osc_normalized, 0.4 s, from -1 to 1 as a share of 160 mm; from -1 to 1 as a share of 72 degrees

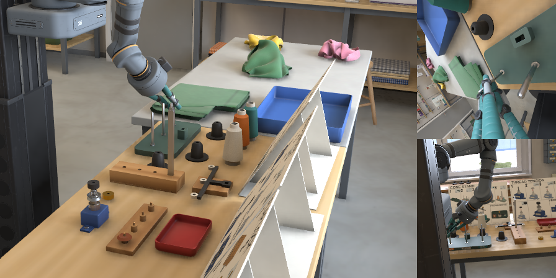R 455 1 83, 23 69 -69, 28 -72 -63, 13. Base. Camera 1075 -1656 682, -27 89 -37, 95 30 3

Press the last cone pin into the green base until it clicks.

[0.000, 0.000, 0.000, 0.000, 0.000, 0.000, 0.46, 0.000, 0.000, 0.000]
